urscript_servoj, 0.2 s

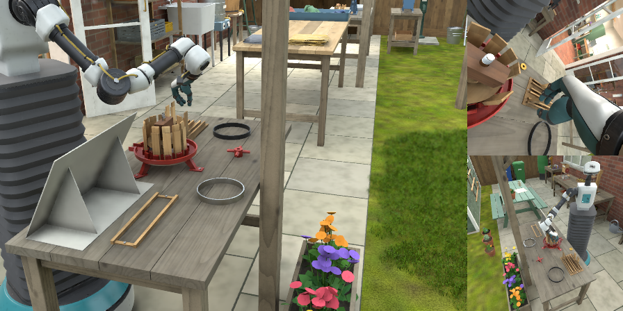R joints 19 37 92 79 -99 -99, 457 -327 975, 33 10 -94, -26 97 1, 15, tips 15 32 125, 24 62 126, 7 62 126, -10 40 65, -21 39 60. Torso joints 461. Base. Camera -606 -1721 1509, 63 67 -40, 72 -69 -1
servoj([0.3381, 0.6529, 1.6138, 1.3819, -1.7226, -1.7265])
rq_move(214)
set_thumb([0.015, 0.032, 0.125])
set_index([0.024, 0.062, 0.126])
set_middle([0.007, 0.062, 0.126])
set_ring([-0.010, 0.040, 0.065])
set_little([-0.021, 0.039, 0.060])
set_torso([0.461])
set_base([0.000, 0.000, 0.0000])

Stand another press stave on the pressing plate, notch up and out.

servoj([0.4578, 0.4702, 1.4856, 1.2024, -1.8303, -1.8314])
set_ring([-0.010, 0.040, 0.066])
set_little([-0.021, 0.039, 0.059])
